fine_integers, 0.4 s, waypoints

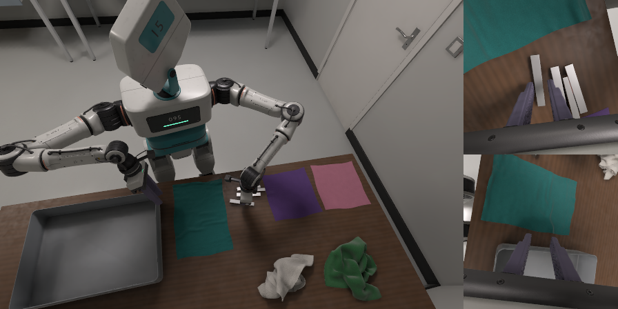R 366 -146 1001, 37 25 -89, 93 -15 34, 38. L 440 208 846, 0 0 -100, -91 42 0, 28. Base. Camera 748 -36 1888, -46 23 -86, 35 93 6
36612,-14577,100064,22246,20094,7023,3845,44038,20800,84565,16874,-26474,-38,2764,0,0,0

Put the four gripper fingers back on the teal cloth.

36562,-14511,100031,22247,20110,7032,3845,44442,20350,81529,16661,-26615,-52,2764,-16,0,0
